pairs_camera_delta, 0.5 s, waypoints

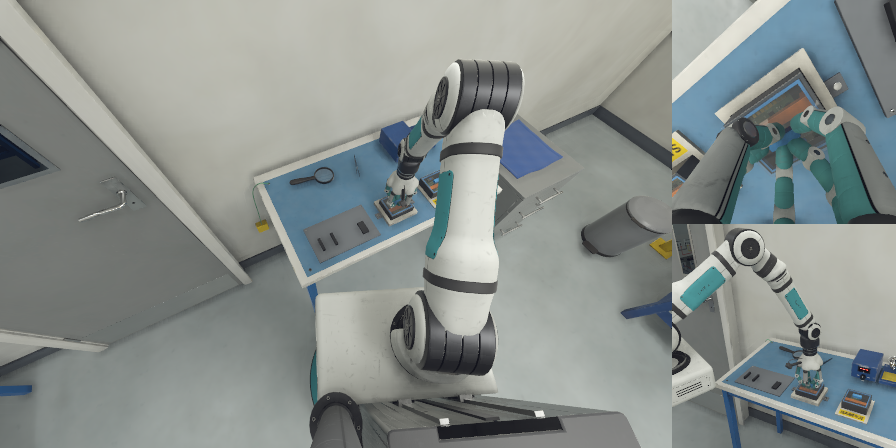R 231 -89 1020, 2 51 86, -47 -76 46, 8, tips 0 -12 146, 23 -7 146, 7 10 145, -6 9 146, -23 -7 145. Camera 902, 0 -49 -87

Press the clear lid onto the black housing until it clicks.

position x=+0 y=+6 z=+9 grip=-8 thumb thumb_x=+0 thumb_y=+19 thumb_z=-11 index index_x=-24 index_y=+3 index_z=-13 middle middle_x=-8 middle_y=-16 middle_z=-11 ring ring_x=+9 ring_y=-19 ring_z=-13 little little_x=+23 little_y=+3 little_z=-13
